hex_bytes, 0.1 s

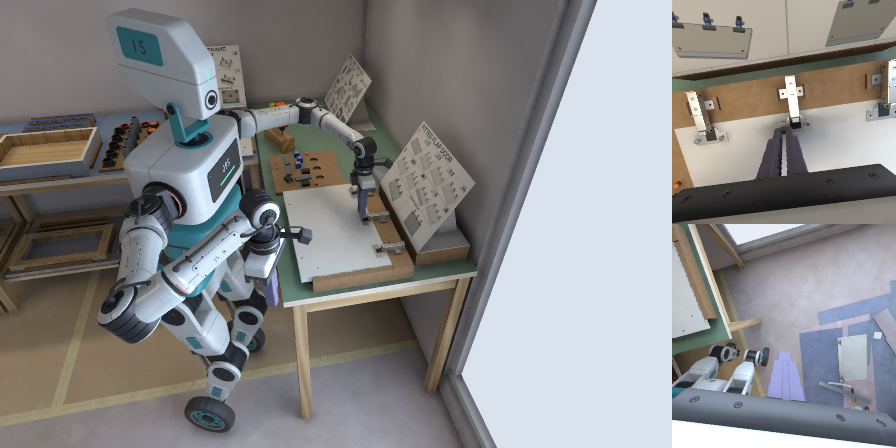R -139 749 631, 0 100 0, -19 0 -98, 0. L 102 959 1235, 0 100 0, 21 0 -98, 8. Base. Camera 1028, 1 64 77, 100 -1 0

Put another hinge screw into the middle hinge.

800800800800800800FFF802804827800800800FFF800800800
